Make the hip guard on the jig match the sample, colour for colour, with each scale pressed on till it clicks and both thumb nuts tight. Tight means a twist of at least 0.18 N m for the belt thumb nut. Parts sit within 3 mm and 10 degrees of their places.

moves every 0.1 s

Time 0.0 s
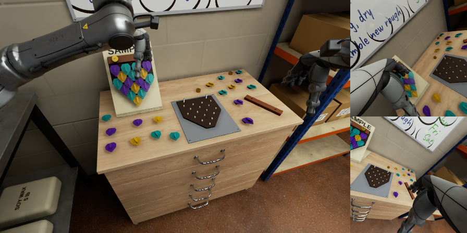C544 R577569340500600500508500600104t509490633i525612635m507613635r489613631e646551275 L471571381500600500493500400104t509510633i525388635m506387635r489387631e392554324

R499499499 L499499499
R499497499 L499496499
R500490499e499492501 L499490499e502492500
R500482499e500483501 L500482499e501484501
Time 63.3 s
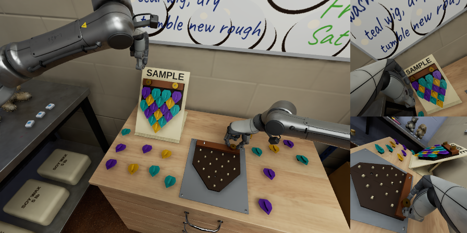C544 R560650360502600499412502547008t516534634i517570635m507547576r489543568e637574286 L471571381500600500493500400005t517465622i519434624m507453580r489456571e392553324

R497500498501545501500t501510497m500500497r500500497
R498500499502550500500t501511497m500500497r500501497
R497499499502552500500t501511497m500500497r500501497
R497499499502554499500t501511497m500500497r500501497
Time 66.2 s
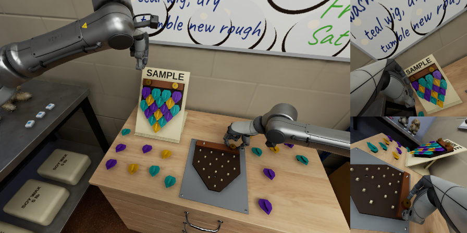C544 R560650360502600500409502542016t515528634i517573635m507547576r489545567e637575285 L471571381500600500493500400005t517465622i519434624m507453580r489456571e392553324

R500497500499456501500i499501501m500499503r500498505
R498497498499453501500m500500502
R497497498499450501500
R498498499499448500500m500501502
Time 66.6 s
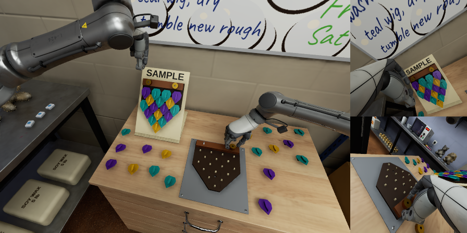C544 R560650359500600502404501472017t515527634i516575636m507546578r489543571e628574296 L471571381500600500493500400005t517465622i519434624m507453580r489456571e392553324

R499498499499446500500e457505540
R499499498498446499500m500501502
R499500499499447499500e455496535
R499500499499452499500
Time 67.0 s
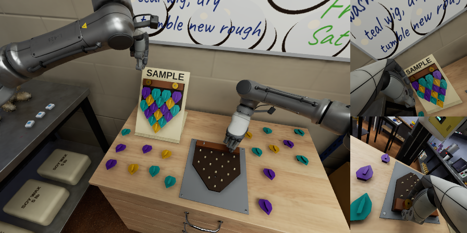C544 R560650359499600501453500412017t515527634i516575636m507547580r489543571e612574310 L471571381500600500493500400005t517465622i519434624m507453580r489456571e392553323

R499499499499471498500
hold
hold
hold
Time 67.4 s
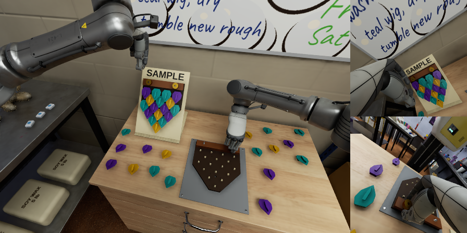C544 R560650359500600500468500405017t515527634i516575636m507547580r489543571e606574314 L471571381500600500493500400005t517465622i519434624m507453580r489456571e392553323

Rt500501501i500496500
R500499499500501500500t500504501i500493500
R500499499500502500500t501504500
R500499499500503500500t501505500i500498500
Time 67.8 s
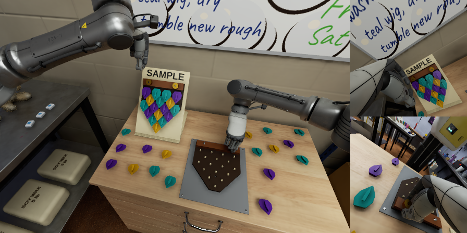C544 R560650359500600500466500406012t515531634i516571636m507547580r489543571e607574314 L471571381500600500493500400005t517465622i519434624m507453580r489456571e392553323

R500499499500504500500t500504499i501493498m500500499
R500499499500508500500t501507498i502489497m500500497r500501498
R500499499501525500500t501510497i502486496m500500496r500500497e514499492
R500499499501544500500t501509497r500500497
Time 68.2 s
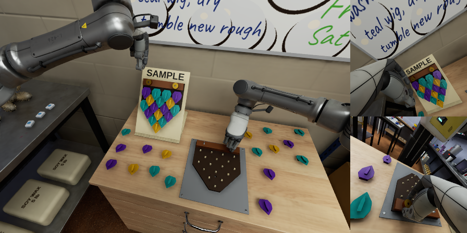C544 R560650359501600500442501419009t516533634i517570636m507547577r489544569e610574312 L471571381500600500493500400005t517465622i519434624m507453580r489456571e393553323

R501499499500552500500t500509497m500500497r500500497
R501499500500554501500t500509497m500500497r500500497e537498469
R501499500501555501500t500509498m500500497r500500497
R501499500502554500500t500509498m500500497r500501497
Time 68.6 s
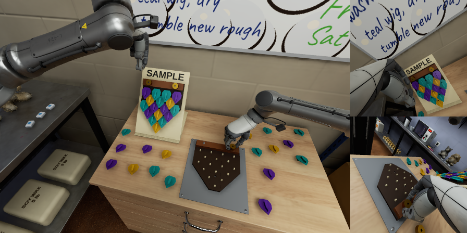C544 R559651359502600499401502487010t516533634i517570636m507547574r489544565e627572299 L471571381500600500493500400005t517465622i519434624m507453580r489456571e392553324

R501500501502548501500e527489472
R502500501502543501500t501509498i501488497m500500497r500501497
R501500500501541501500e515504479
R500500499501540501500t501509498m500500497r500501498e512534471
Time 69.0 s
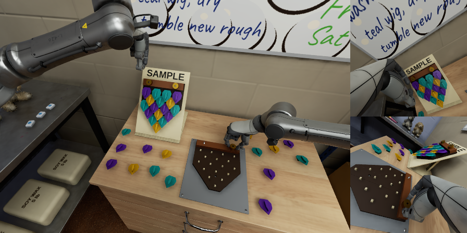C544 R559650360501600498413502550010t516532634i517569636m507548570r489545562e636569289 L471571381500600500493500400005t517465622i519434624m507453580r489456571e393553324

R500500499501541500500e505552470
R501500499501546500500t501511497i501490497m500501498r500501499
R500500500502551500500
R500500500502553499500
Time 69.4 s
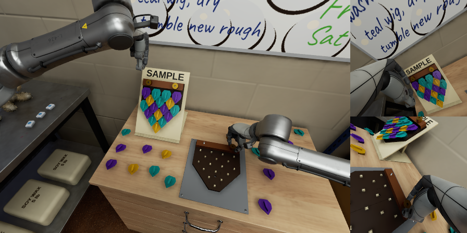C544 R559650360499600498468502595011t515532634i516568635m507548568r489546561e636591278 L471571381500600500493500400005t517465622i519434624m507453580r489456571e392553324

R500500500501554499500t501510497r500501499
R500500501501555498500
R500500500501554498500e458533523
R500499499501538498500
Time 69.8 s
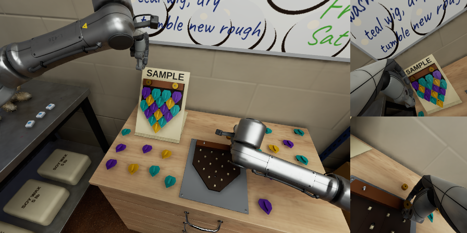C544 R560650360498600500544501590011t515530634i517567635m507548568r489547560e621609282 L471571381500600500493500400005t517465622i519434624m507453580r489456571e392553324

R500499500500516498500
hold
Rt502512497i501493498
R500499499t502511497
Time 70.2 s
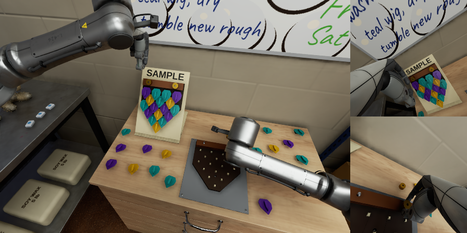C544 R560650360499600499550501586011t515530634i517567635m507548568r489547560e617611284 L471571381500600500493500400005t517465622i519434624m507453580r489456571e392553324

R500499499500499499500t501505499i501497499
R500499500501497500500t500499500i500499500
R500499500501494500500i500501500e507493500
R501498499500490500500t500499500
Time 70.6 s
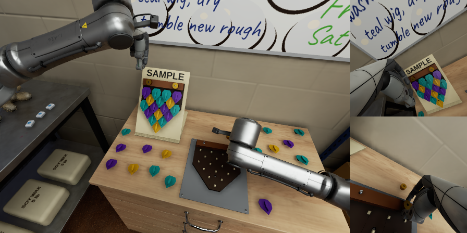C544 R560650360500600500544500590014t515528634i517568635m507548568r489547560e619610284 L471571381500600500493500400005t517465622i519434624m507453580r489456571e392553324

R501498499500476500500i500501500
R500498499500459500500t500498500i500502500
R500498498500450501500t500498500i500503500
R501498498500447501500e532456491
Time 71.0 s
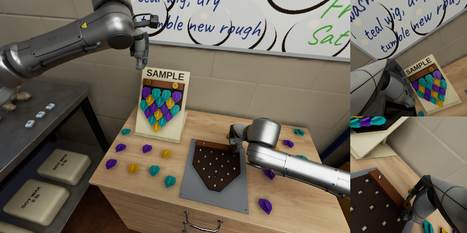C544 R559650360502600499483501599017t515526634i517571635m507548568r489547560e631599279 L471571381500600500493500400005t517465622i519434624m507453580r489456571e392553324

R500498499500446502500t500499500i500503500m500499504r500498504
R500498499499447502500t500501500m500498508r500497507
R500497499500451502500m500498508r500497507e507443521
R501497500500457502500m499500506r500499506
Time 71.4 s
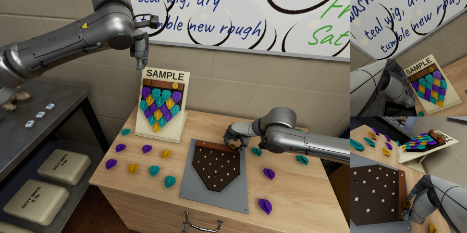C544 R560650360502600500420502559018t515527634i515577636m507546576r489544567e638577283 L471571381500600500493500400005t517465622i519434624m507453580r489456571e392553323

R501497499499461502500m499500502
R499497497499460501500m500501502
R496497494499458501500i502494499
R497497497499455501500i500498500r500500501
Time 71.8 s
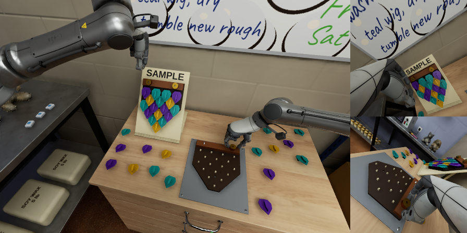C544 R560650360501600501400501502017t515527634i517574635m507547578r489544569e633568293 L471571381500600500493500400005t517465622i519434624m507453580r489456571e392553324

R498498499499450500500i499500500m500500502
R499499500499448500500e461512536
R499500499499447499500
R499500498499447499500e454504537
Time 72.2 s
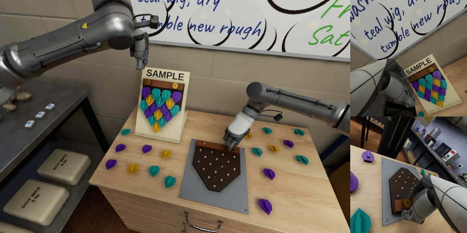C544 R560650359499600502428500430017t515527634i516575635m507547580r489544570e619573305 L471571381500600500493500400005t517465622i519434624m507453580r489456571e392553323

R499500498499447498500e454497534
R499500499499459498500
R500499499499480498500
Rr500500501
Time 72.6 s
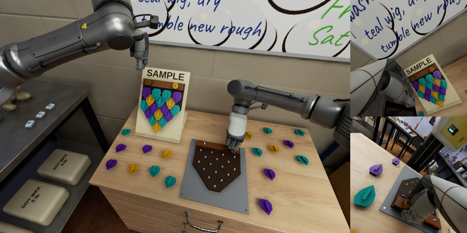C544 R560650359499600500468500405017t515527634i516574635m507547580r489544570e607572314 L471571381500600500493500400005t517465622i519434624m507453580r489456571e393553323

hold
hold
R499499499500501500500t500503500i500496500
R499499499500502500500t501505500i501495500
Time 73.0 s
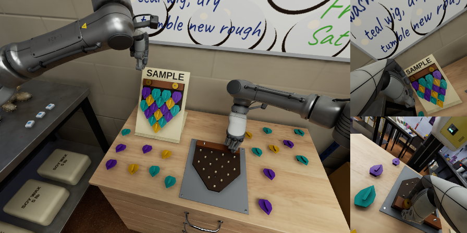C544 R560650359500600500468500405015t515528634i516573636m507547580r489544571e606572314 L471571381500600500493500400005t517465622i519434624m507453580r489456571e392553323

R500500499500502500500i501495500
R501500499500502500500t501504500i500501500
R501499499500503500500t500501499i500496499
R500499499500508500500t500505499i501492498m500500498r500500498
